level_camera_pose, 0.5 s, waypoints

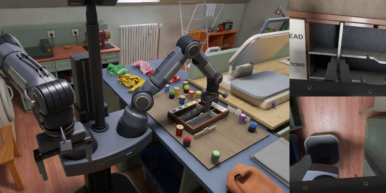R -195 461 402, 0 100 0, -84 0 -55, 110. L 424 698 1079, 0 100 0, -80 1 -60, 4. Base. Camera 1598, 2 50 87, 100 -4 0
R451615350500600500416500445110 L606674520500600500420501440004 B500500500

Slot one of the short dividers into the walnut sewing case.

L606676520500600500420500440014 B500500499
